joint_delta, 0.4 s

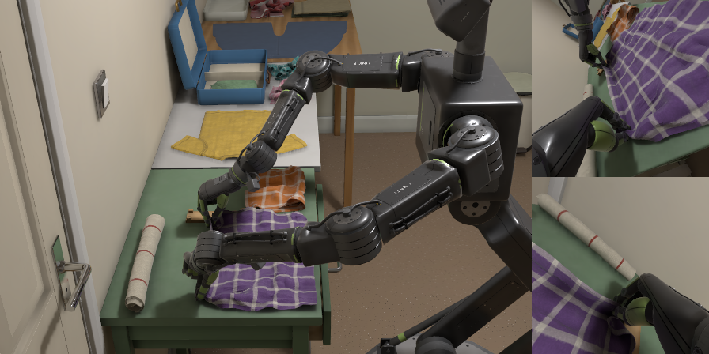R joints 88 18 -118 80 36 -48 91, 626 -58 808, 18 0 -98, 98 8 18, 0, tips 16 43 125, 26 51 126, 3 45 124, -10 43 56, -22 42 51. L joints 75 38 -92 55 124 -51 -90, 619 226 802, 28 1 -96, -9 100 -1, 0, tips 15 -39 125, 26 -49 125, 8 -50 126, -10 -43 55, -22 -42 51. Torso joints 384. Base. Camera 398 1498 1828, 4 -87 -50, -100 -3 -3

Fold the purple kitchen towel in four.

R496503499497495505500522t499482500i500519501m503524502r500498506l501497506 L499497501491498502498522t500515499i499482501m498482500r500502507l500502505 B500500500
